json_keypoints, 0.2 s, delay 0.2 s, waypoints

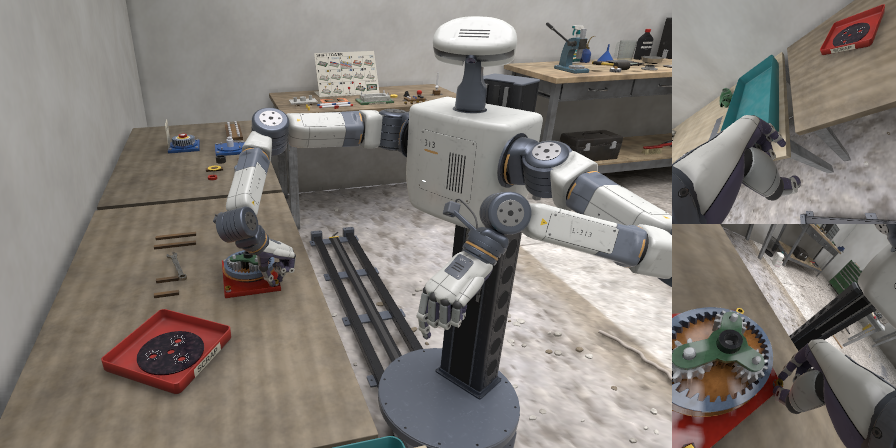R 496 -219 31, 0 0 -100, -100 -5 0, 1, tips 15 35 124, 16 59 125, 6 44 71, -10 40 63, -21 39 57. L 495 276 163, 0 0 -100, -99 17 0, 32, tips 15 -14 124, 15 -79 126, 6 -43 74, -9 -40 66, -21 -39 60. Base. Camera 1109 682 705, -61 -67 -44, -74 67 -1
{"right": {"points": [496.4, -219.2, 150.7, 506.4, -218.6, 30.6, 485.3, -219.6, 30.7], "thumb": [14.9, 35.1, 123.7], "index": [15.8, 58.9, 124.7], "middle": [6.2, 43.5, 71.4], "ring": [-9.8, 40.0, 63.0], "little": [-20.8, 39.0, 56.8]}, "left": {"points": [494.8, 276.4, 282.7, 469.1, 280.6, 162.7, 520.2, 271.7, 162.6], "thumb": [14.6, -14.3, 124.4], "index": [15.0, -79.2, 125.6], "middle": [6.0, -43.2, 74.0], "ring": [-9.5, -40.2, 65.8], "little": [-21.1, -38.9, 59.8]}, "base": [0.0, 0.0, 0.000]}

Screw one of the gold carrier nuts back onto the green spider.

{"right": {"points": [496.4, -219.2, 152.7, 505.8, -218.6, 32.6, 485.9, -219.6, 32.7], "thumb": [15.5, 41.9, 121.4], "index": [16.6, 52.8, 122.5], "middle": [6.3, 43.7, 66.5], "ring": [-9.7, 40.0, 58.0], "little": [-20.7, 39.8, 52.8]}, "left": {"points": [494.9, 276.8, 282.7, 468.9, 280.8, 162.7, 520.2, 271.8, 162.6], "thumb": [14.8, -13.8, 124.9], "index": [15.0, -79.4, 125.7], "middle": [6.0, -43.3, 74.0], "ring": [-9.5, -40.4, 65.7], "little": [-20.9, -38.9, 59.9]}, "base": [-0.1, 0.0, 0.000]}
